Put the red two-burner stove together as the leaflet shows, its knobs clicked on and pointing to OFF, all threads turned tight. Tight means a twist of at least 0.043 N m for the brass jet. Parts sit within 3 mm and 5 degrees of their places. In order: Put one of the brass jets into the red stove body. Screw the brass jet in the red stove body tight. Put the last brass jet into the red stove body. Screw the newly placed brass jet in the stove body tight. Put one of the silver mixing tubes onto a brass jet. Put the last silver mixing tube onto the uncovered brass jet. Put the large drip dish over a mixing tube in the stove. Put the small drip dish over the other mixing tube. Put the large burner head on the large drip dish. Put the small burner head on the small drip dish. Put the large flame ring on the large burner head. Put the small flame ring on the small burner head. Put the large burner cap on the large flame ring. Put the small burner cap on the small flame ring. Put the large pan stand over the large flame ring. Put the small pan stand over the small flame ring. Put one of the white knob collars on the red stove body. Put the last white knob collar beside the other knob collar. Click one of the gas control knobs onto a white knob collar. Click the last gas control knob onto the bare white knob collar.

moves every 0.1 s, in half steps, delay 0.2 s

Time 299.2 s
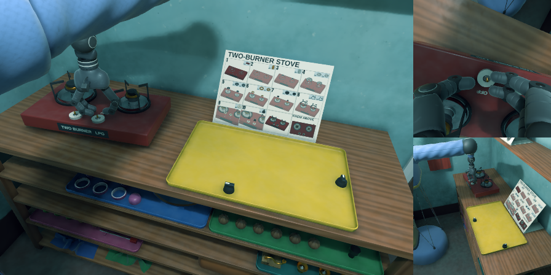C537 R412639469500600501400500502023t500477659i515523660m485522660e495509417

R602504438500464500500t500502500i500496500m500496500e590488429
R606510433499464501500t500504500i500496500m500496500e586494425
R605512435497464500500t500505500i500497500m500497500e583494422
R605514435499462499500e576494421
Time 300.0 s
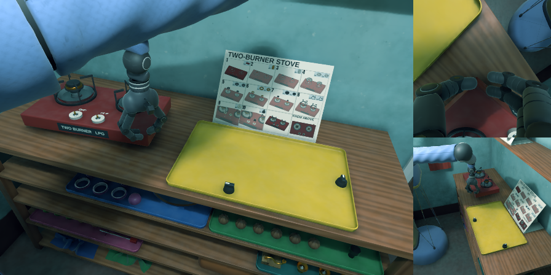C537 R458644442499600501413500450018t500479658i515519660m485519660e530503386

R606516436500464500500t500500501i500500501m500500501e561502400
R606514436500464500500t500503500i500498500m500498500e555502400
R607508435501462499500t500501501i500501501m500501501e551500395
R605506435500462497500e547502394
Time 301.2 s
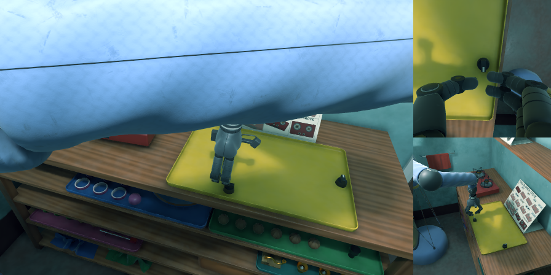C537 R521650405500600500470500405015t500481659i515518660m485518660e561514318

R508498494e503518483
hold
R500498497500500500500
hold
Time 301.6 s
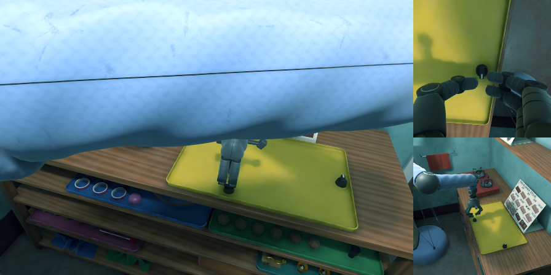C537 R525650403500600500473500404015t500481659i515518660m485518660e562518313

hold
R497496500
hold
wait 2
R501514499500496500500
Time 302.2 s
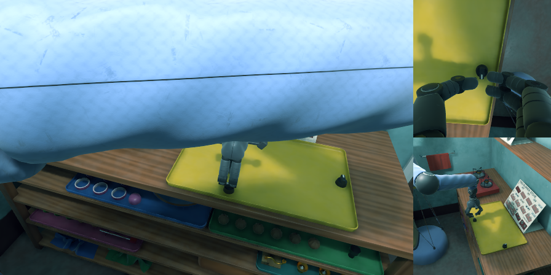C537 R525650403500600500473500404015t500481659i515518660m485518660e562518313

R504532499500494500500
R503538500500496500500
R499530501
R497514500
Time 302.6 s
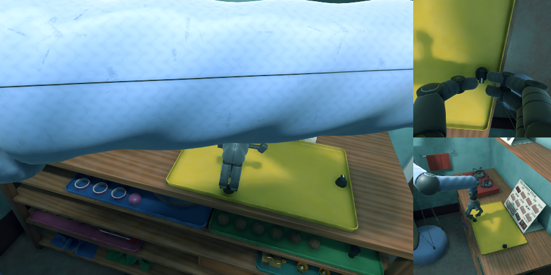C537 R526655403500600500476500403015t500481659i515518660m485518660e562520314

hold
hold
hold
hold
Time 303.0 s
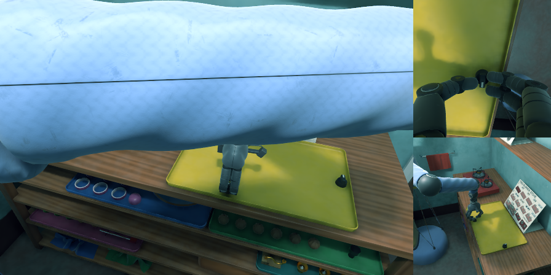C537 R526658403500600500476500403015t500481659i515518660m485518660e562521315

Rt500505500i500495500m500495500
hold
Ri500495500m500495500
Rt500504500i500495500m500495500
Ri500495500m500495500
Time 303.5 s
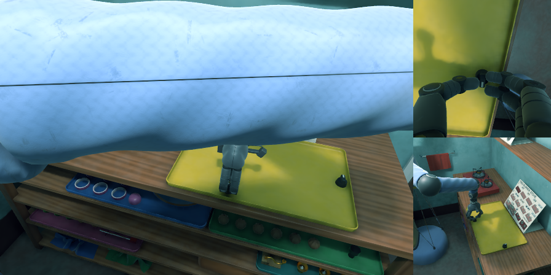C537 R526658403500600500476500403008t500484659i515515660m485515660e562521315

Rt500500499i500498499m500498499
Rt500504496i500496496m500496496
R499500499t500508494i500493495m500493495
hold
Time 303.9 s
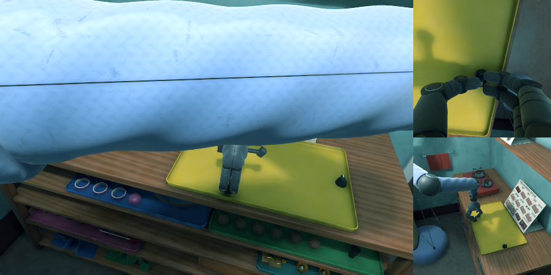C537 R526658403500600500476500403005t500485659i515512661m485512661e562521315

Rt500510495i500492496m500492496
hold
hold
R493482501500502500500
R483468506500504500500
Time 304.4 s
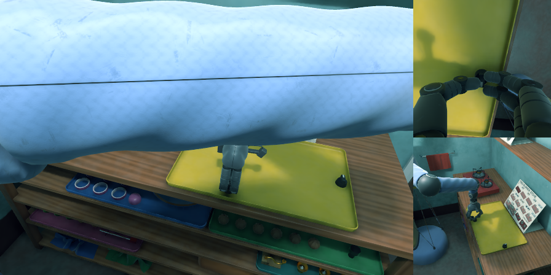C537 R526658403500600500476500403005t500485659i515512660m485512660e562521315

R462466518500510500500e496484527
R441470531499518499500
R421470545499524499500
R405470552500530500500
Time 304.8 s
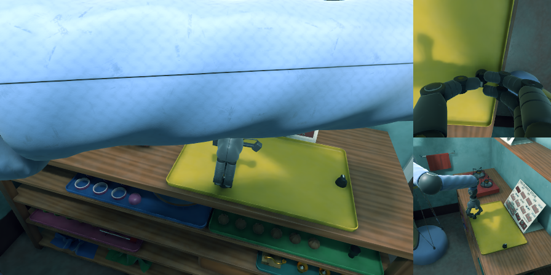C537 R520653406500600500471500404005t500485659i515512660m485512660e562519317

R397468555500532500500e476490595
R395468557500534500500
R394470558500534500500
R394472555499534501500e462498598
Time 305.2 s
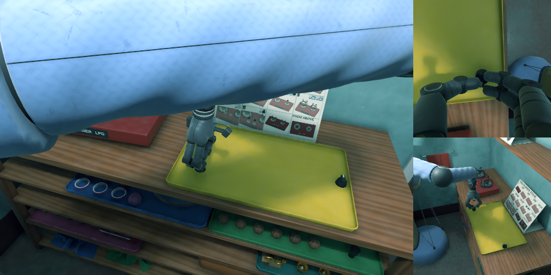C537 R500647418501600500450500414005t500485659i515512660m485512660e558517335

R394470558500534500500e456492600
R394470558500534500500e451494600
R394472558500532500500e448494598
R394478555499532501500e444502593
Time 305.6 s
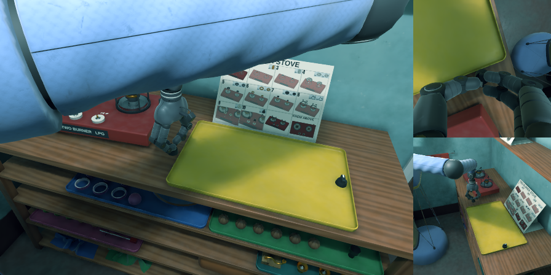C537 R477641431501600500429501430005t500485659i515512660m485512660e549515358

R393476560500534500500e438500593
R393476560500534500500e427470596
R393476560500534500500e421464593
R393478559500534500500e419484586
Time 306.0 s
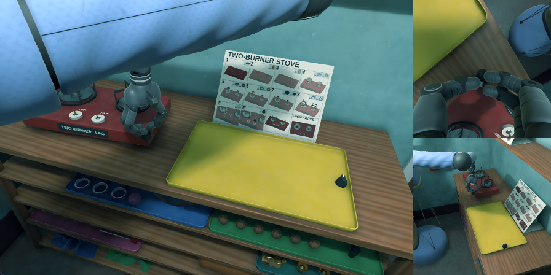C537 R454636444500600500414500450005t500485659i515512660m485512660e536514380

R391484558500534500500e419502581
R394486558501534501500e408478578
R393488560503534500500e407476574
R391490558501534499500e404496571
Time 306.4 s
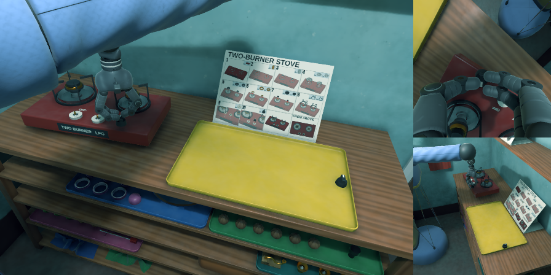C537 R431633457500600499404500474005t500485659i515512660m485512660e517509400

R393494557500534500500e404502565
R398496557501532501500e400486558
R407498551503528500500e410492548
R421500543503524500500e425510538
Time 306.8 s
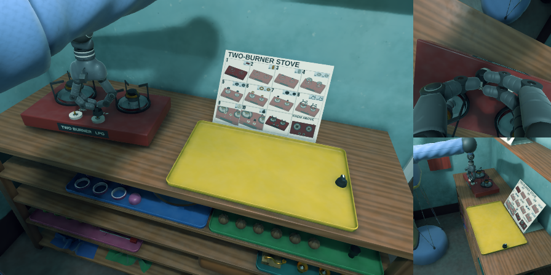C537 R408631470500600499400500499005t500485659i515512660m485512660e495505417

R438502534501520501500
R451502527501516501500
R463502517501512501500
R473500513503508500500
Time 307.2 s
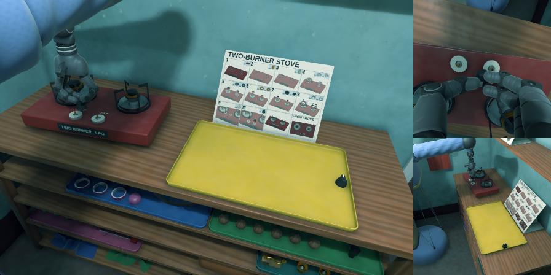C537 R392632479500600499401500517005t500485659i515512660m485512660e478505425

R484498507501504499500
R489498503
R493498501
hold
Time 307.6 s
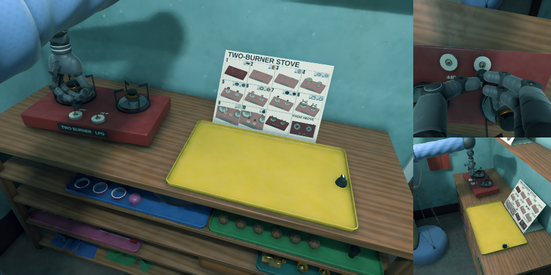C537 R387632482500600500402500522005t500485659i515512660m485512660e472507428

hold
R497498497500502500500
hold
R497498500
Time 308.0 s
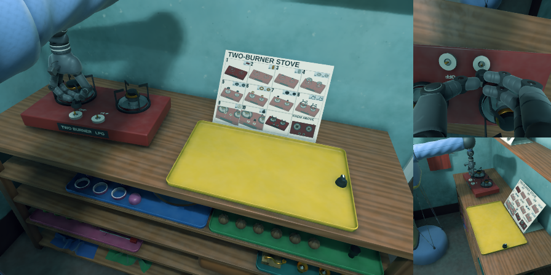C537 R387633482500600500402500522005t500485659i515512660m485512660e472507428

hold
hold
R497500486500500497500
R496504473499500496500
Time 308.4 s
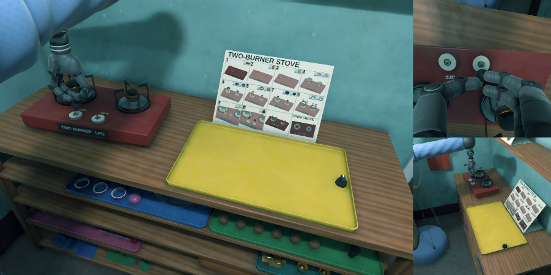C537 R387633482500600500403500523005t500485659i515512660m485512660e472508428

R494506469499500493500t500510493e483492506
R496506476499500493500e477480506
R494508486e482482504
R497514494e489492503
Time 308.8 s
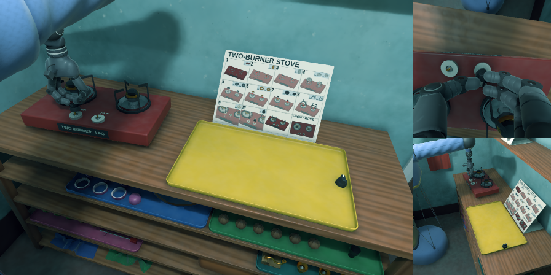C537 R386634477504600499403504523005t500485659i515512660m485512660e470507429

R499516499e490504504
R499516499e494508503
R499508499e499508501
hold
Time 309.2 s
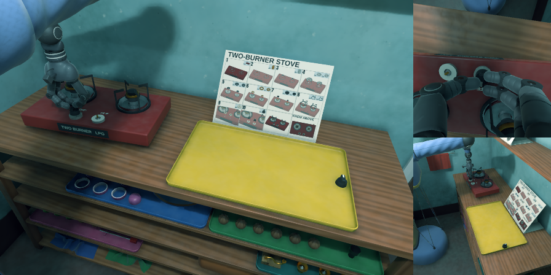C537 R386637476505600499403505523005t500485659i515512660m485512660e467504429

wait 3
R501504499t500514491i500490495m500490495
R501508499t500514490i500489494m500489494
R501512499
R500516500
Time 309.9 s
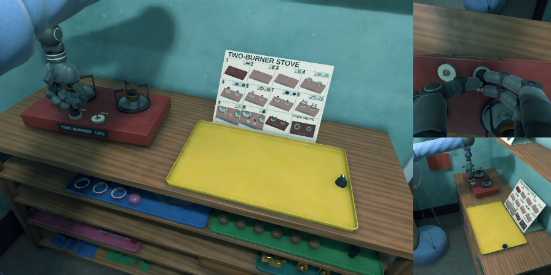C537 R386638476504600499403505523005t500485659i515512660m485512660e467504429

hold
R501512499
R501506499
R501500499
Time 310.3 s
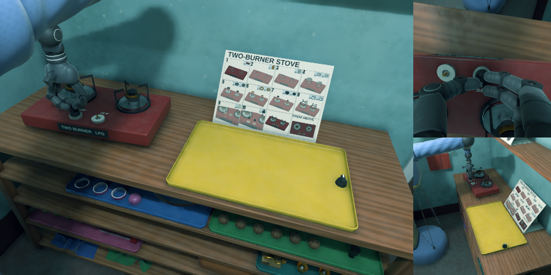C537 R386638476504600499403505523005t500485658i515512659m485512659e467505430

R501494499
R501492499
R501490499t500514491i500488493m500488493
hold
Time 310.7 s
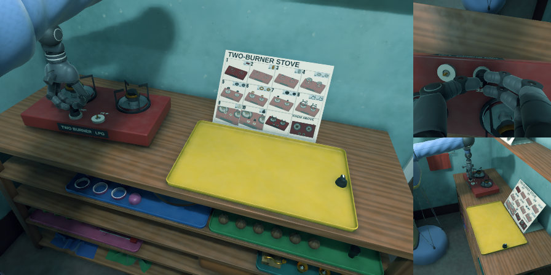C537 R386638476504600499403505523005t500486659i515513660m485513660e467505429

hold
Rt500507496i500493497m500493497
Rt500500499i500499500m500499500
Rt500498500i500501500m500501500
R500490500t500496500i500503499m500503499
R499488499t500493500i500506499m500506499
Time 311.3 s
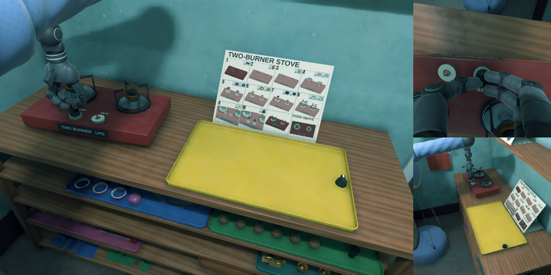C537 R386637476505600499403505523004t500487658i515513661m485513661e467504429

R500484497t500495500i500504500m500504500
R516480493t500498500
R540480489500502500500
R572486479e565484472
